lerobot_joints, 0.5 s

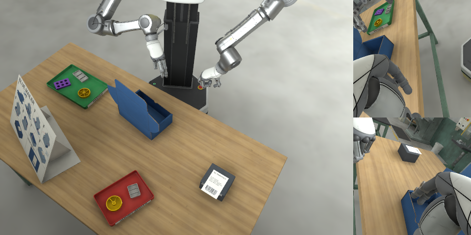R joints 27 38 -55 137 14 -85 60, 491 -74 1006, 3 13 -99, 94 32 7, 104, tips 9 -10 133, 25 112 135, 7 107 135, -11 44 72. L joints 94 53 -123 112 114 -21 -45, 542 183 949, 2 18 -98, 10 98 18, 21, tips 15 -25 122, 17 -77 123, 7 -47 80, -11 -44 71. Torso joints 852. Base. Camera 1565 36 2052, -59 -1 -81, -7 100 4
{"right_j1.pos": 27.0, "right_j2.pos": 38.0, "right_j3.pos": -54.8, "right_j4.pos": 136.7, "right_j5.pos": 13.8, "right_j6.pos": -84.8, "right_j7.pos": 60.2, "right_grip.pos": 100, "right_thumb_x.pos": 8.7, "right_thumb_y.pos": -10.5, "right_thumb_z.pos": 132.9, "right_index_x.pos": 25.2, "right_index_y.pos": 111.8, "right_index_z.pos": 134.8, "right_middle_x.pos": 6.7, "right_middle_y.pos": 107.3, "right_middle_z.pos": 135.1, "right_ring_x.pos": -11.1, "right_ring_y.pos": 43.7, "right_ring_z.pos": 71.6, "left_j1.pos": 94.3, "left_j2.pos": 53.2, "left_j3.pos": -122.7, "left_j4.pos": 112.1, "left_j5.pos": 113.8, "left_j6.pos": -21.2, "left_j7.pos": -45.4, "left_grip.pos": 20, "left_thumb_x.pos": 15.5, "left_thumb_y.pos": -24.8, "left_thumb_z.pos": 121.8, "left_index_x.pos": 17.2, "left_index_y.pos": -76.6, "left_index_z.pos": 123.4, "left_middle_x.pos": 7.0, "left_middle_y.pos": -47.3, "left_middle_z.pos": 79.9, "left_ring_x.pos": -10.9, "left_ring_y.pos": -43.6, "left_ring_z.pos": 71.2, "t1.pos": 852.4, "forward.pos": 0.0, "left.pos": 0.0, "turn_left.pos": 0.0}

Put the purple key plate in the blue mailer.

{"right_j1.pos": 25.5, "right_j2.pos": 43.6, "right_j3.pos": -50.7, "right_j4.pos": 137.0, "right_j5.pos": 18.7, "right_j6.pos": -80.4, "right_j7.pos": 57.5, "right_grip.pos": 87, "right_thumb_x.pos": 9.8, "right_thumb_y.pos": -0.9, "right_thumb_z.pos": 134.1, "right_index_x.pos": 25.5, "right_index_y.pos": 102.1, "right_index_z.pos": 135.8, "right_middle_x.pos": 7.1, "right_middle_y.pos": 101.9, "right_middle_z.pos": 135.2, "right_ring_x.pos": -11.0, "right_ring_y.pos": 43.4, "right_ring_z.pos": 71.9, "left_j1.pos": 94.4, "left_j2.pos": 53.2, "left_j3.pos": -122.8, "left_j4.pos": 112.1, "left_j5.pos": 113.7, "left_j6.pos": -21.1, "left_j7.pos": -45.3, "left_grip.pos": 20, "left_thumb_x.pos": 15.5, "left_thumb_y.pos": -24.2, "left_thumb_z.pos": 121.6, "left_index_x.pos": 17.3, "left_index_y.pos": -76.8, "left_index_z.pos": 123.4, "left_middle_x.pos": 7.0, "left_middle_y.pos": -46.8, "left_middle_z.pos": 79.3, "left_ring_x.pos": -10.8, "left_ring_y.pos": -43.7, "left_ring_z.pos": 71.1, "t1.pos": 852.5, "forward.pos": 0.1, "left.pos": 0.2, "turn_left.pos": 0.0}
